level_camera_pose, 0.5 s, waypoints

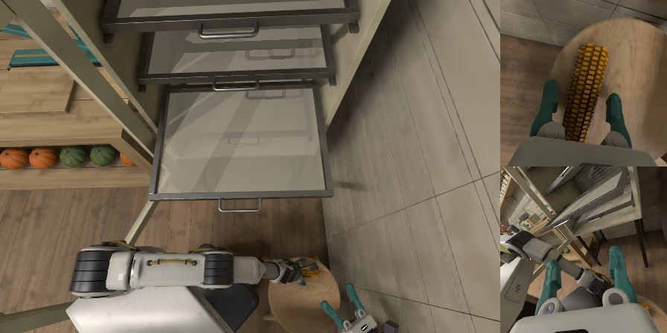R 195 713 -76, -49 14 86, 85 29 44, 72. L 169 1104 -27, 49 87 -3, -6 0 -100, 72. Camera 1583, -4 93 37, 100 4 0
R549678231451514586585529544072 L542776243549587497494500400072

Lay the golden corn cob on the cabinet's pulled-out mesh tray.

L543778243549587497494500400032
